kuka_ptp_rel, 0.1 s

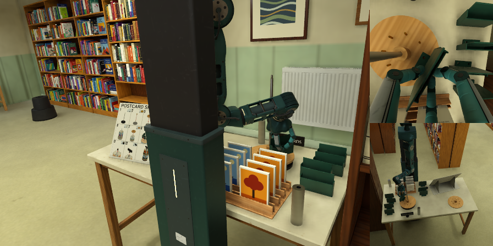R joints 44 -7 108 45 -98 75, 355 -133 832, 25 -9 -96, -45 -89 -4, 16, tips 0 -24 152, 11 6 149, -10 6 151. Torso joints 746. Base. Camera -695 -528 1333, 70 63 -32, 64 -76 -8

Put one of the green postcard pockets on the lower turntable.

GRIP(0.6)
